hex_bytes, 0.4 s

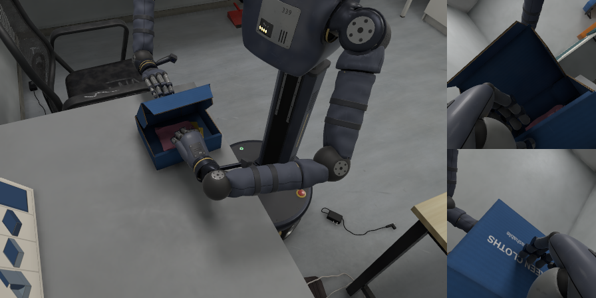R -133 740 802, 37 52 -77, 22 -86 -47, 75, tips 15 2 125, 21 93 126, 4 91 125, -13 92 121, -28 93 108. L -59 761 643, -31 74 59, 35 67 -66, 19, tips 15 -30 124, 21 -64 125, 4 -64 125, -12 -65 122, -28 -66 110. Base. Camera 1633, 4 77 64, 100 -6 0

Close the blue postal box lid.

80281582C9037FD7FC4DE8028048017FF7D97FF8007F680A800800800800800800800800800800800800D097FA8177F3800800800800800800800800800800800800800800800
